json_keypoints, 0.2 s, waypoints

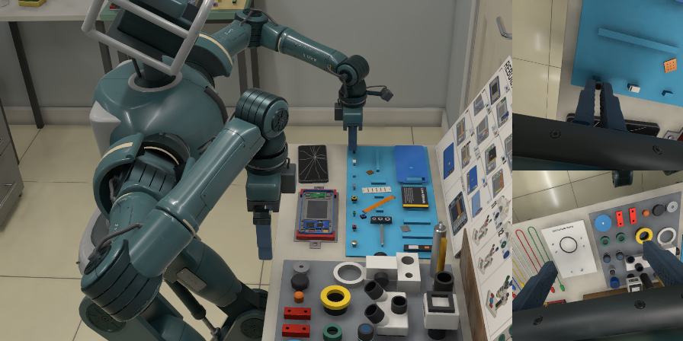R 270 -306 327, 0 0 -100, -1 100 0, 110. L 400 387 35, 1 0 -100, 0 -100 0, 8. Base. Camera 397 -1193 1061, -13 81 -57, 99 11 -6
{"right": {"points": [270.6, -306.2, 446.8, 270.8, -370.8, 326.6, 269.6, -240.8, 327.1]}, "left": {"points": [399.3, 387.6, 154.8, 400.5, 373.2, 34.9, 400.4, 401.7, 34.8]}, "base": [0.0, 0.0, 0.000]}

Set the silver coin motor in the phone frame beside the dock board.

{"right": {"points": [270.8, -306.1, 446.8, 271.0, -370.8, 326.6, 269.8, -240.8, 327.0]}, "left": {"points": [390.6, 371.1, 162.8, 391.8, 357.6, 42.8, 391.7, 384.2, 42.8]}, "base": [-0.2, 0.2, 0.000]}
